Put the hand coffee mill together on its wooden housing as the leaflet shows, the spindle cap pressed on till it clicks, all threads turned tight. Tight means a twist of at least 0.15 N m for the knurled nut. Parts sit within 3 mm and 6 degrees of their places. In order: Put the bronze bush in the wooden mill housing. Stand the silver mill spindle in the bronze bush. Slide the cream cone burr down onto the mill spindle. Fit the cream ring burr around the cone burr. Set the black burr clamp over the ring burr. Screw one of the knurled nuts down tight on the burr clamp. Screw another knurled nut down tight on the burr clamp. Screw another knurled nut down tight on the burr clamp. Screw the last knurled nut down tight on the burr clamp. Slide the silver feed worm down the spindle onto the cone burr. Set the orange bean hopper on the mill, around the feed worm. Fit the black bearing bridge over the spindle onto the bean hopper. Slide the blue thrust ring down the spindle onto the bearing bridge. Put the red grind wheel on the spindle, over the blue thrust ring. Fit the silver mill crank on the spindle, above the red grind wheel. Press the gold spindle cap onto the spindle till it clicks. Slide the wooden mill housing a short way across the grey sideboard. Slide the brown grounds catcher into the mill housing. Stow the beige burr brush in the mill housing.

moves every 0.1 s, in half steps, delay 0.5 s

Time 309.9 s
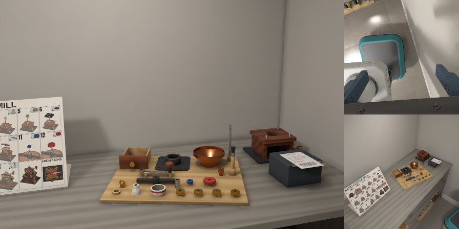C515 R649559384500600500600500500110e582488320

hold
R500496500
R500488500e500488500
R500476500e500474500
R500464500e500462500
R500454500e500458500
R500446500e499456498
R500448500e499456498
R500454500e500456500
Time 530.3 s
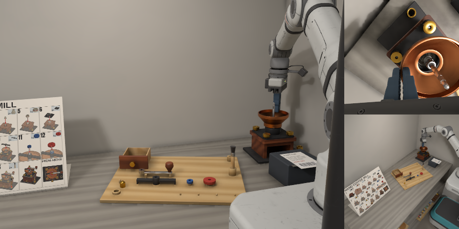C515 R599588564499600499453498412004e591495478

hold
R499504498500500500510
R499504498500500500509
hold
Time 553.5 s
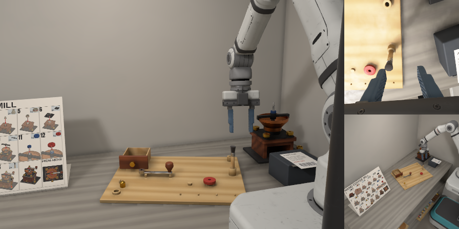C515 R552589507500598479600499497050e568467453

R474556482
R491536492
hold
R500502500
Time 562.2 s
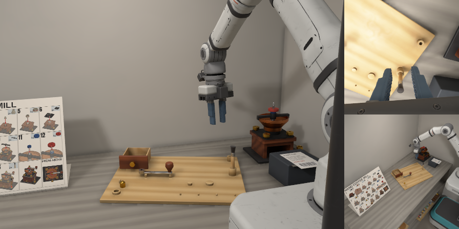C515 R535586524506599491585500553031e558474458

R394528471504470505500
R394530471504470505500
R398536473502470506500
R405546476502472506500
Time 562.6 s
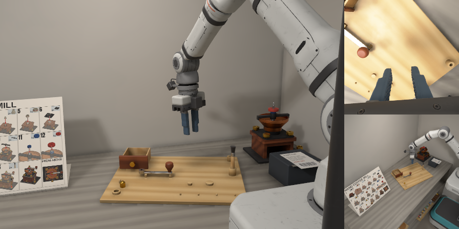C515 R513592519505600495570500571031e546478456

R429550481501480504500
R459546488501488502500
R485530496
R496514498501498502500
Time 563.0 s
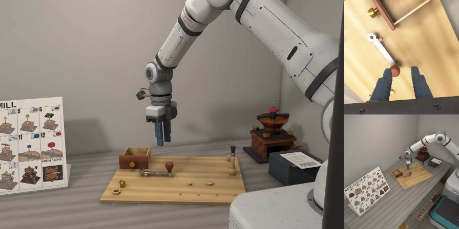C515 R487599512503600499550500587031e531487454

hold
hold
hold
R501498494
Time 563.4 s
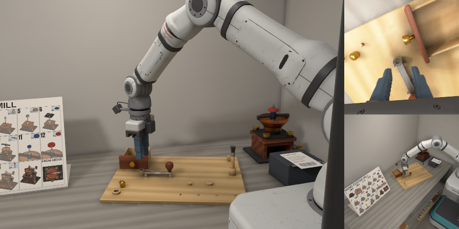C515 R475609509501600500538500592031e523494454

R501500492
R501520492
R500544497
R500546500
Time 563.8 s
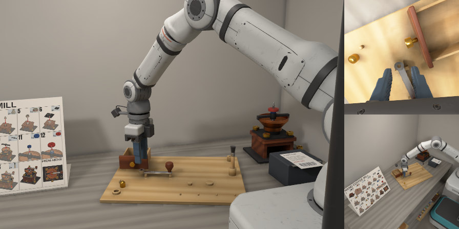C515 R474610509500600500538500593031e523494454

R500532500
R502514499
hold
R500500500
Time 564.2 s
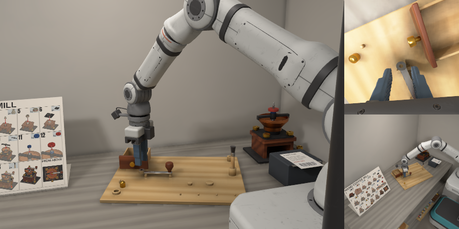C515 R474613507500600500538500593031e523494454

R500500500500500500479
hold
hold
hold
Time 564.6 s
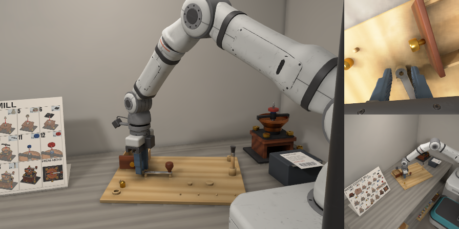C515 R474619507500600500538500593031e521499456

hold
hold
hold
hold
R500480500500500500493
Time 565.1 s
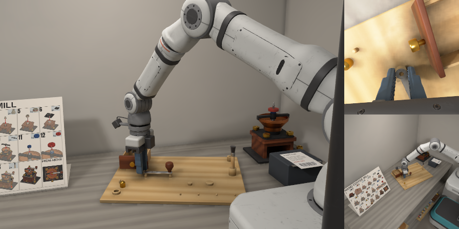C515 R474619507500600500538500593018e521499456

R506458501
R526436508
R549428519500498500500
R569430529500496500500
R582442534500496500500
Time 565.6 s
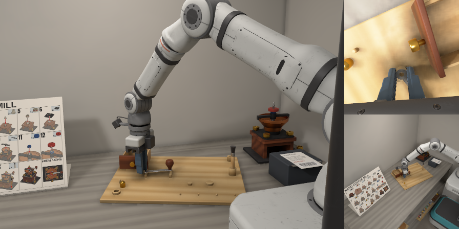C515 R474619507500600500538500593016e521499456

R592452537499496498500
R595458537499496498500
R596460539499496498500
R595462537502494499500
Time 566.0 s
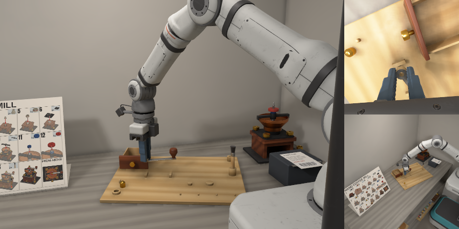C515 R479608509500600500537500593016e527490454

R594462540502494499500
R593462538
R596462539499496498500
R595462537
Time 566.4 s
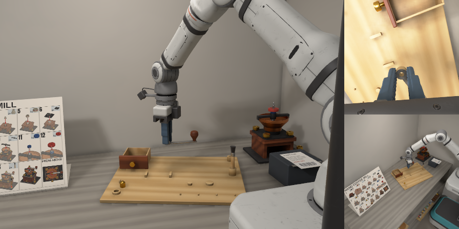C515 R498597517500600500534500594016e539481455

R595462537502496499500
R595462537502494499500
R596462539
R596462539499496498500
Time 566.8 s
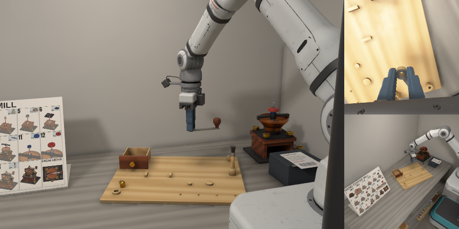C515 R518589525500600500531500595016e551476456

R596464539499496498500
R595466537502496499500
R596470536502496499500
R597474537502496499500
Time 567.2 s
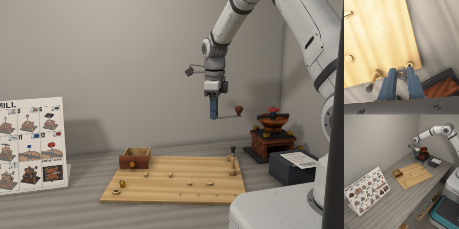C515 R538581533500600500527500596016e562472457

R600482538499496498500
R601490535499496498500
R593502531
R579510526502498499500
